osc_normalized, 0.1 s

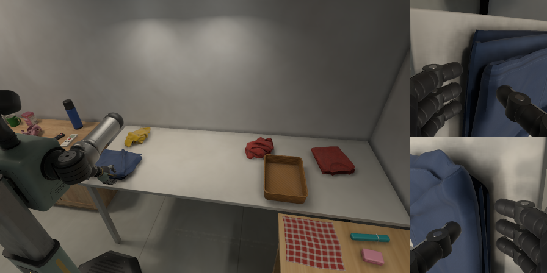R 430 -28 66, 61 4 -79, -79 -6 -61, 35, tips 0 -28 145, 23 25 146, 0 25 146, -23 26 146. L 422 168 67, 61 4 -79, 79 6 61, 36, tips 0 27 145, 23 -25 147, 0 -26 147, -23 -25 147. Base. Camera -430 -952 1108, 77 26 -58, 27 -96 -7

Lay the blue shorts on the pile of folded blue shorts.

[-0.020, -0.002, 0.005, -0.004, 0.021, 0.000, 0.44, 0.000, 0.000, 0.000, 0.000, 0.000, 0.000, 0.000, 0.000, 0.000, 0.000, 0.000, 0.000, -0.019, -0.003, 0.009, -0.001, 0.020, -0.004, 0.44, 0.000, 0.000, 0.000, 0.000, 0.000, 0.000, 0.000, 0.000, 0.000, 0.000, 0.000, 0.000, 0.000, 0.000, 0.000]
